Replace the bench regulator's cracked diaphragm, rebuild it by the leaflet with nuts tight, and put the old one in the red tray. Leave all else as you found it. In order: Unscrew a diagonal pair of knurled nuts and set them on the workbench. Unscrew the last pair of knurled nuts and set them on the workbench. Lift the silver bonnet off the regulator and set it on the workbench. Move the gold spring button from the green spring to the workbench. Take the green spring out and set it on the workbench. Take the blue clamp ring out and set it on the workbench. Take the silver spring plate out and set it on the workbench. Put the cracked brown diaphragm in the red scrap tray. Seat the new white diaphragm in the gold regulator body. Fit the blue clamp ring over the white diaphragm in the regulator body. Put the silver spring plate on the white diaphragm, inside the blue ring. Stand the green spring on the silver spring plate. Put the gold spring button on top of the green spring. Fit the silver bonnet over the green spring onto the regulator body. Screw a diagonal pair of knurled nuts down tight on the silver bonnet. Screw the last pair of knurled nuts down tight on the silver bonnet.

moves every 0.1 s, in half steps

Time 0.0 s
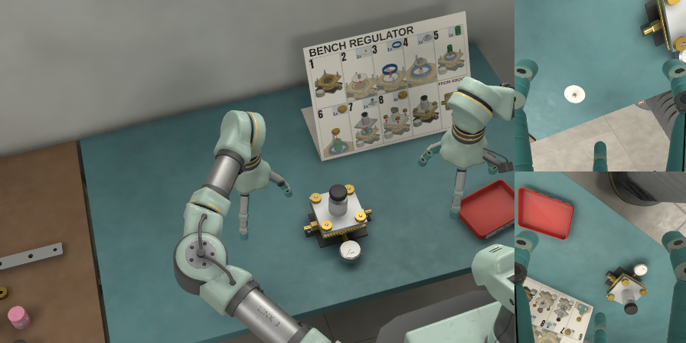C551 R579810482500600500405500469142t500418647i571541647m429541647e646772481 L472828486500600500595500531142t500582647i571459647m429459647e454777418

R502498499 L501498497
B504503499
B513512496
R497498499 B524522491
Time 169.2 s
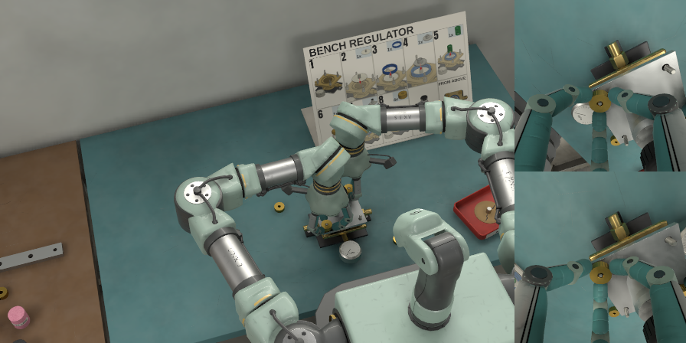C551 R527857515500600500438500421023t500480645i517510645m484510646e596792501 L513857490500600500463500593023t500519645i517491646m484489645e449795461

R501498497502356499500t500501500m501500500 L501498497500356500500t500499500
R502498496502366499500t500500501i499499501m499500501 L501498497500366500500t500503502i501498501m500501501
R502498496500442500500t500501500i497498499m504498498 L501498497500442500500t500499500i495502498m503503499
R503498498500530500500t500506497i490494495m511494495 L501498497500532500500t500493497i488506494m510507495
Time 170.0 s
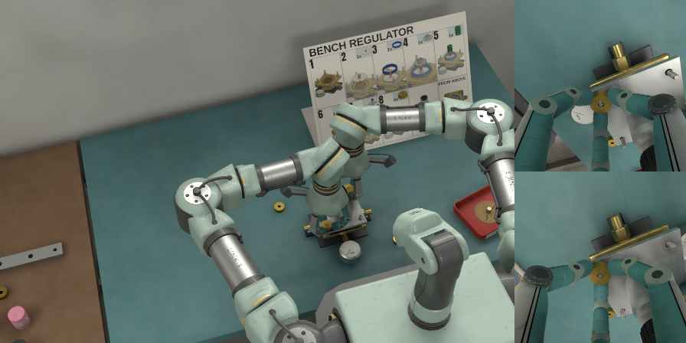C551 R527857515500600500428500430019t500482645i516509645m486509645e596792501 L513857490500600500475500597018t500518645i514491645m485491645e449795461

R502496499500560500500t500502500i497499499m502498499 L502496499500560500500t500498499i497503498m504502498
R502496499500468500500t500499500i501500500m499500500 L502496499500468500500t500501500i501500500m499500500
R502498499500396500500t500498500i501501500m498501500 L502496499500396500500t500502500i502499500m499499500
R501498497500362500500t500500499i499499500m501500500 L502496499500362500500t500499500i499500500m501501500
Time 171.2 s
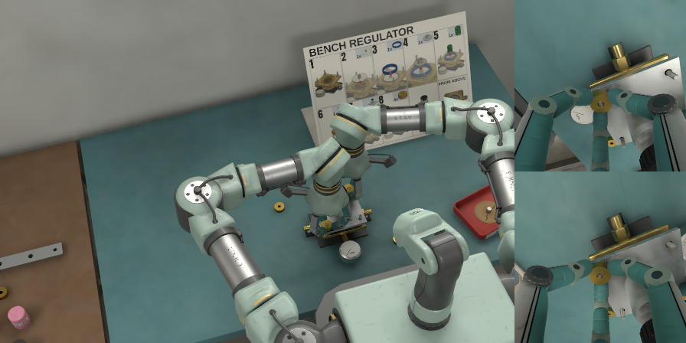C551 R527857515500600500429500430019t500482645i515509645m486509645e596792501 L513857490500600500474500597019t500518645i514491645m485491645e449794461

R502496499500560500500t500502499i497499499m503498499 L502496499500560500500t500498499i498502499m503502499
R502496499500470500500t500499500i501500500m499500500 L502496499502470499500t500501500i501500500m499500500
R502496499500396500500t500498500i501501500m498501500 L502496499502398499500t500502500i501500500m499500500
R502498499502362499500t500501500i499499500m501500500 L501498497500364500500t500499500i499501500m501501500
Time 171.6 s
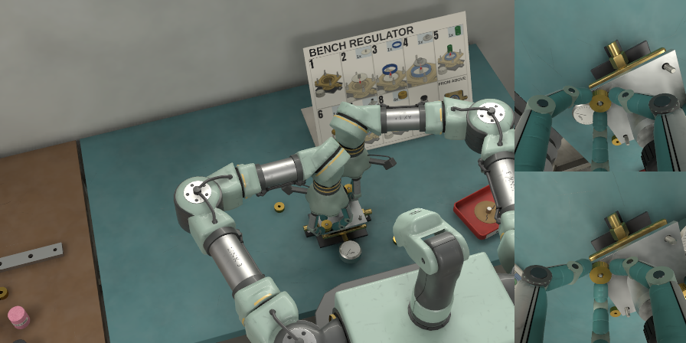C551 R527857515500600500437500422023t500480645i517511646m484510645e596792501 L513857490500600500464500593023t500520645i516490645m483490646e449794461

R501498497502352499500 L501498497500352500500
R501498497500364500500t500500501i502500501m497501501 L501500497500364500500t500503502i502499501m499499501
R501498497500440500500t500501499i496497498m504497498 L502498499500440500500t500499500i495503498m505503498
R502498499500530500500t500507497i490493495m510493495 L502498499500530500500t500493497i489507494m511507494
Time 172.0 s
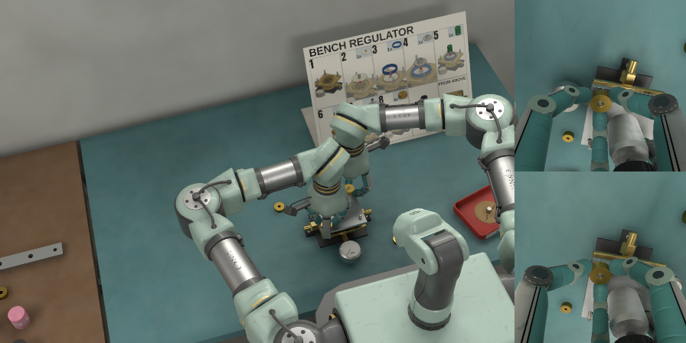C551 R527857515500600500492500400021t500481645i516510646m484509645e596788501 L513857490500600500418500557021t500520646i515491645m484490646e449800461

R501498497500604500500t500509496i487491493m513492493 L502498499500604500500t500488494i484509491m516510490
R502496499500638500500t500506497i490494495m509494495 L499498498500638500500t500494497i491506495m510506495
R502496499500650500500t500505498 L499496498500648500500t500494497m510505495
R502496499501636502500i492496496m507495496 L500496500500636500500t500495498i493506496m508504496
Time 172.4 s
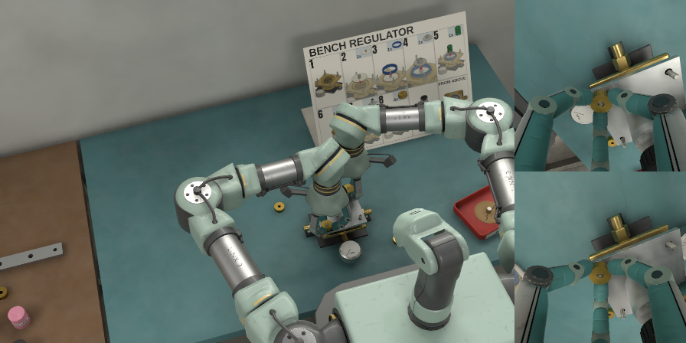C551 R527857515500600500428500430019t500482645i516509645m486509645e596791501 L513857490500600500475500597019t500518645i514491645m485491645e449794461

R502496499501560502500t500502499i497499499m502498499 L502496499500558500500t500498500i497502499m503502499
R502496499500468500500t500499500i501500500m499500500 L502496499500470500500t500501500i501500500m499500500
R502496499500396500500t500498500i502501500m498501500 L502496499502396499500t500502500i502499500m499499500
R501498497500362500500t500501500i500499500m501500500 L502498499500362500500t500500499i499500499m501501499
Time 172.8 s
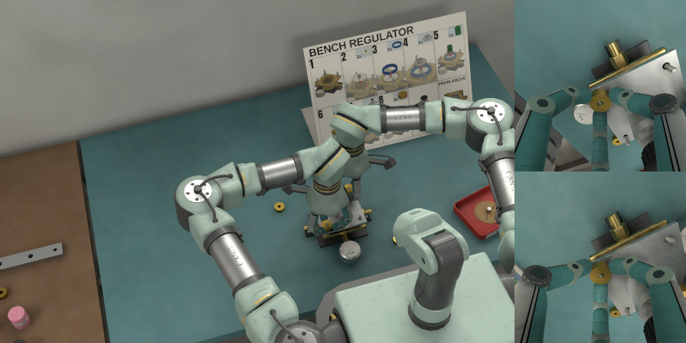C551 R527857515500600500437500422023t500480645i518510646m484510645e596792501 L513857490500600500464500593023t500520645i516490645m484490646e449793461

R501498497500352500500t500501500 L499498498500352500500e497548499
R501498497502364499500t500500501i499500501m498501501 L501498497500364500500t500499501i503499501m499500501
R501498497500442500500t500501499i495498498m504497498 L501498497500440500500t500499500i497503499m503502499
R502498499500532500500t500507497i490493495m510493495 L501496497500530500500t500494498i490507496m510507495
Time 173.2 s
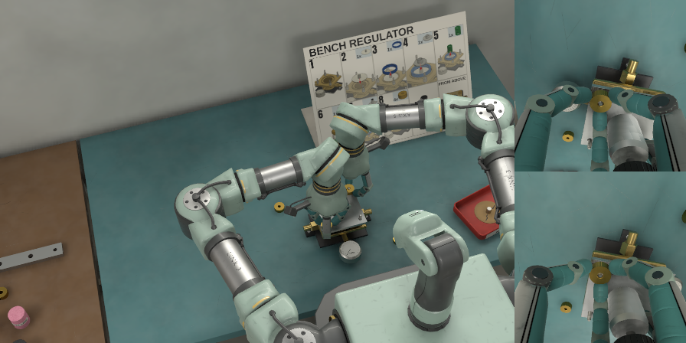C551 R527857515500600500492500400021t500481645i516510646m484510645e596788501 L513857490500600500418500557022t500519645i516491645m484490646e449800461

R502498499500604500500t500509496i487492493m513492493 L501498497500604500500t500491496i487508494m514509493
R502498499500636500500t500506497i490494495m509494495 L499496498501638502500t500494497i492505496m510506495
R502496499500648500500t500507497i489494494m509493495 L500496500500650500500t500493497i491507495m511506494
R502496499500636500500t500506498i491495496m508494496 L500496500500636500500t500494497i493505496m509504495
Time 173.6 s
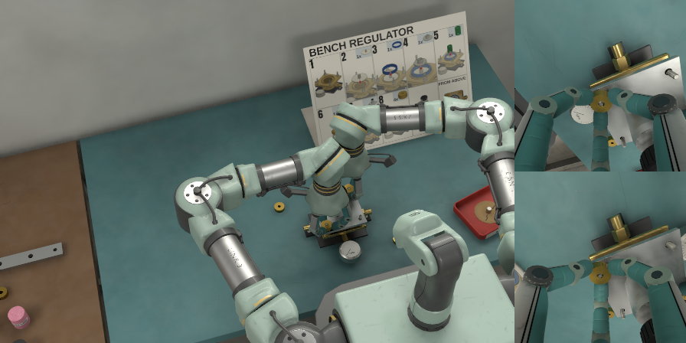C551 R527857515500600500429500430019t500482645i516509645m486510645e596791501 L513857490500600500475500597019t500518645i514491645m485492645e449795461

R502496499500560500500t500502500i497498499m503498499 L502496499500558500500t500498500i498502499m503502499
R502496499500470500500t500499500i501500500m499500500 L502496499502468499500t500501500i501500500m499500500
R502498499500396500500t500498500i501501500m498501500 L502496499502396499500t500502500i502499500m499499500
R501498497500362500500t500501499i499499499m501500499 L502498499500364500500t500500499i499500500m500501500
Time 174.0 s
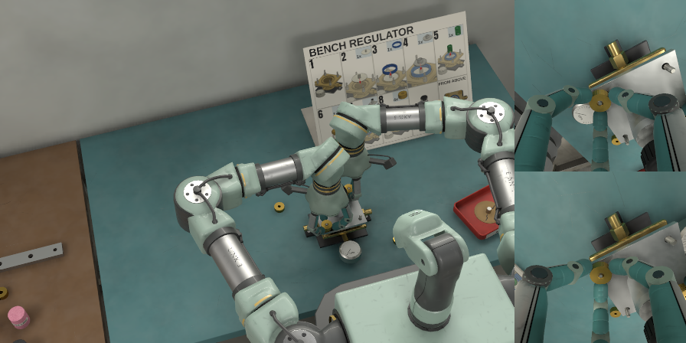C551 R527857515500600500437500422023t500481645i517510646m484510645e596791501 L513857490500600500464500593023t500520645i516490645m483490646e449794461

R501498497500352500500t500501500 L501498497500352500500t500499500
R501498497500364500500t500500501i502501501m497501501 L501498497500364500500t500499502i503499501m500500501
R501498497501442502500t500502500i496497499m504497499 L501498497500440500500t500499500i496503498m505502498
R501498497501530502500t500507497i489493495m510493495 L501498497500532500500t500494497i490507495m512506494
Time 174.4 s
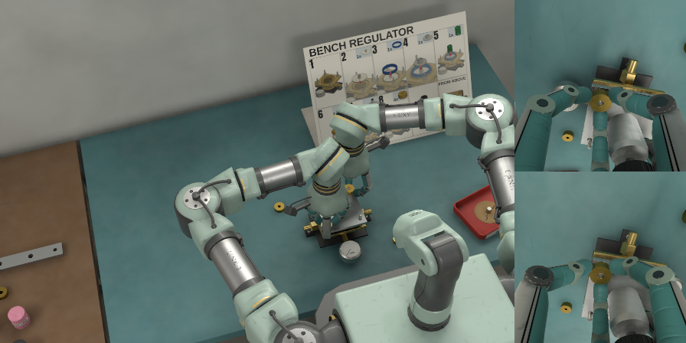C551 R527857515500600500492500400021t500482646i516510646m484510645e595788501 L513857490500600500418500557021t500519646i516491645m484491646e449799461

R501498497500604500500t500510496i486491493m514491493 L501498497500604500500t500491495i486508493m514508492
R502498499500638500500t500507497i489494495m509494496e498532504 L501498497500638500500t500494497i491505496m510506495
R502496499500648500500i489496495 L499496498500648500500e503468501
R502498499500636500500t500505497i491497496m507495496 L500496500501636502500t500495498i494505497m508504496
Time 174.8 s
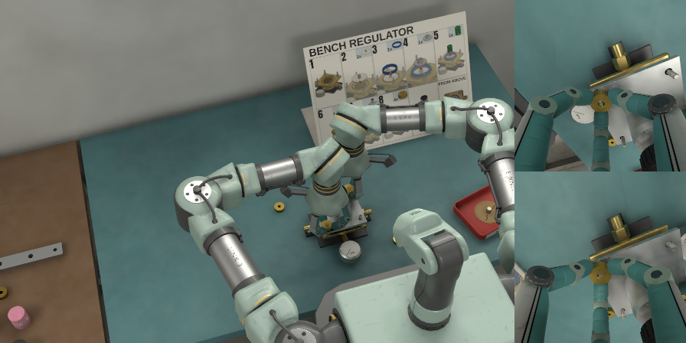C551 R527857515500600500436500423019t500482645i516508646m485509645e596791501 L513857490500600500465500594019t500519645i514491645m484492645e449794461

R502498499500560500500t500502499i497499498m503498498 L500496500501560502500t500498499i498502499m503501499
R501498497500470500500t500499500i501500500m499500500 L502496499501470502500t500501500i501500500m500499500
R501496497500396500500t500498500i502501500m498501500 L502498499500396500500t500502500i502500500m499499500
R501498497502362499500t500499500i500499500m500500499 L501498497500362500500t500499500i500501500m501501500
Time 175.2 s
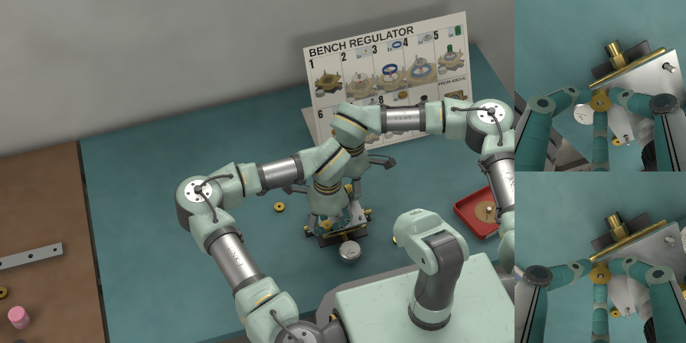C551 R527857515500600500437500422023t500480645i517509645m483510645e596792501 L513857490500600500464500593023t500520645i516490646m483491646e449794461

R501498497502352499500t500501500m501500500 L501498497500350500500t500499500
R501498497500364500500t500500501i500500501m498501501 L501498497500364500500t500499501i502499501m500499501
R502498499500440500500t500502500i496498499m504497499 L501498497500442500500t500499500i496502498m505502498
R502498499500530500500t500508497i489494495m510494495 L502498499500532500500t500493497i489506495m512507494
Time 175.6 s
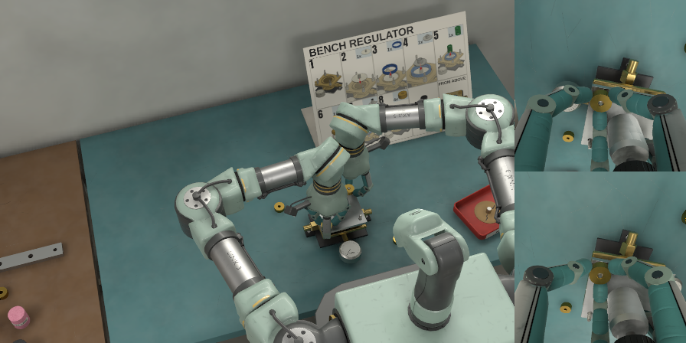C551 R527857515500600500492500400021t500481646i516509646m484509645e596788501 L513857490500600500418500557021t500519646i516491645m484490646e449799461

R499498498501604502500t500510495i487492493m513492493 L499498498500604500500t500490495i486508493m514509492
R501496497501636502500t500506497i491495495m509494495 L499496498500634500500t500493497i491506496m510507495
R501496497501638502500i490496495 L499496498502636499500t500492497i491507495m511507494
R502496499500622500500t500507496i488496494m510493494 L500496500502622499500t500491496i490508494m513508493
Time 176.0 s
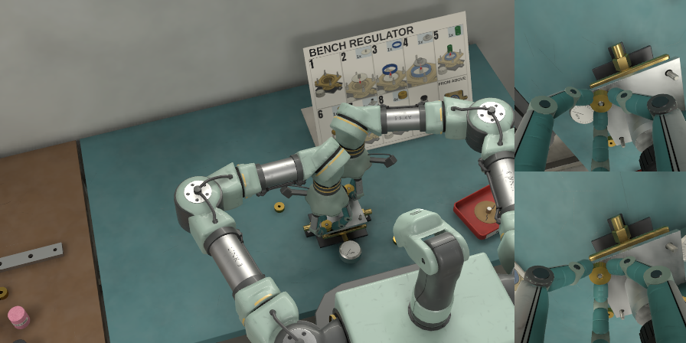C551 R527857515500600501430500428019t500482645i516508645m485509645e596791501 L513857490500600500472500596019t500518645i514491645m485492646e449794461

R500496500500586500500t500509495i486495493m512492493 L502496499500586500500t500490495i488510492m515509491
Ri486494493m513491493
Rt500509496 L502496499
Ri485494493
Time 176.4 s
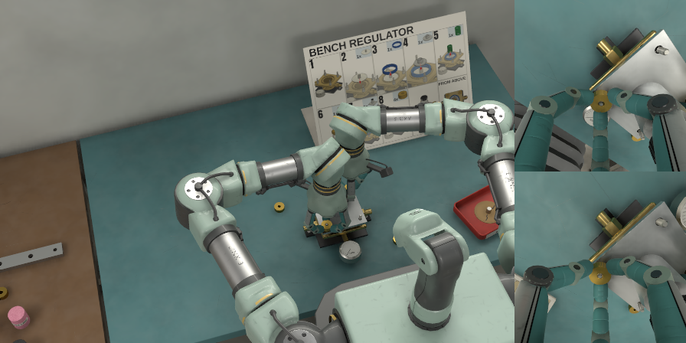C551 R527857515500600500413500451018t500482645i516507645m486509645e596793501 L512857490500600500500500600018t500518645i513491645m485492645e449791461

hold
hold
R502496499500464500500t500505498i492497497m506495497 L502496499502466499500t500495498i494505497m508505496
R502496499500428500500t500501500i500500499m501500500 L502496499502430499500t500499500i499500500m501500500
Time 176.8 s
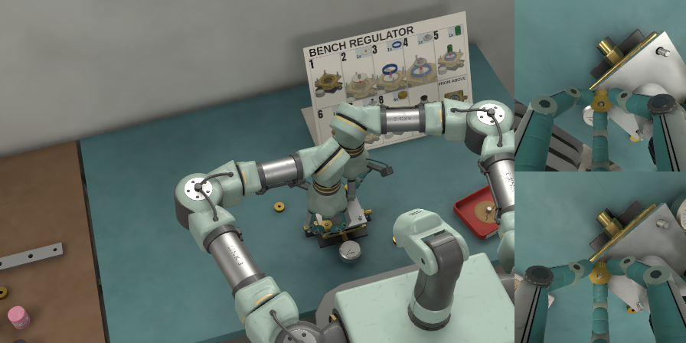C551 R527857515500600500417500444019t500482645i515508645m485509645e596793501 L513857490500600500493500600019t500518645i514491645m485491646e449791461

R502496499500390500500t500499500i501501500m499501500 L502496499500390500500t500502500i501499500m499499500
R502498499500368500500t500500499i500499500m501500500 L502498499500368500500t500500499i499500500m500501500e498540501
R501498497500354500500m501500499 L501498497500354500500t500500499i499500499
R501498497500364500500t500499501i499500500m501500500 L501498497500366500500t500500501i499501500
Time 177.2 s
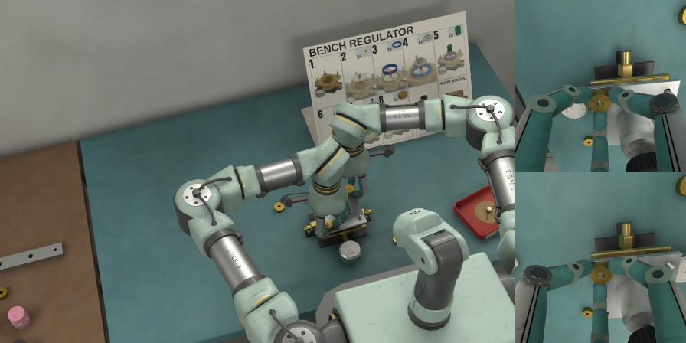C551 R527857515500600500473500404022t500481645i517510646m484509646e596789501 L513857490500600500430500571022t500520645i516491646m484490646e449797461

R501498497500440500500t500504499i492496497m508496497 L501498497500440500500t500495499i492504496m508505496
R502498499500532500500t500510496i487491493m513492493 L502498499500530500500t500490496i486508493m515509492
R502498499500604500500i487492493 L500498500501604502500m514509492
R502498499500638500500 L500498500500638500500t500494497i491506496m510507495
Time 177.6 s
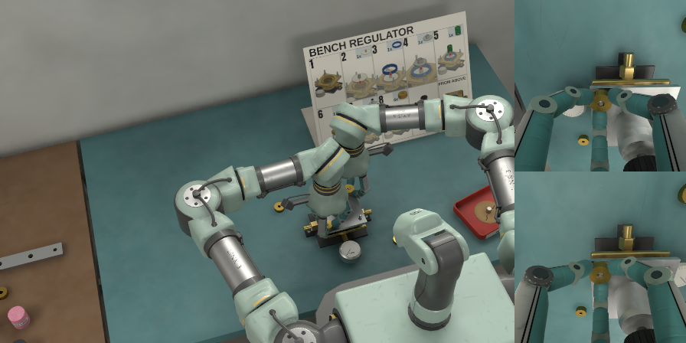C551 R527857515500600500462500407019t500482645i516509645m486509645e596789501 L513857490500600500438500579018t500518645i514491645m486491646e449797461

R502496499500648500500t500509496i486493493m512492493 L500498500500650500500t500493497i490507495m511508494
R502498499501636502500t500507497i489494494m510493495 L500496500500636500500t500494497i492506495m509506495
R502496499500560500500t500503499i496498498m503498498 L502496499500560500500t500498499i497502498m503502498
R502496499500470500500t500499500i501500500m499500500 L502496499500470500500t500501500i501500500m500499500
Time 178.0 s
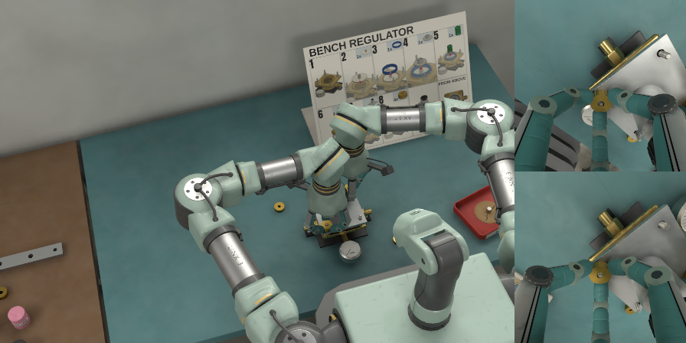C551 R527857515500600500417500445020t500482645i516509646m485510645e596793501 L512857490500600500493500600020t500519645i514491645m485490646e449792461

R502498499500396500500t500498500i502501500m498501500 L502498499500398500500t500502500i502499500m499499500
R501498497502362499500t500500499i500499500m501500500 L502498499500364500500t500500499i499500500m500501500e498544501
R501498497500352500500t500501500m501500500 L501498497501352502500t500499500i499500500
R501498497500364500500t500500502i500500501m497501501 L501498497501364502500t500501501i500501500
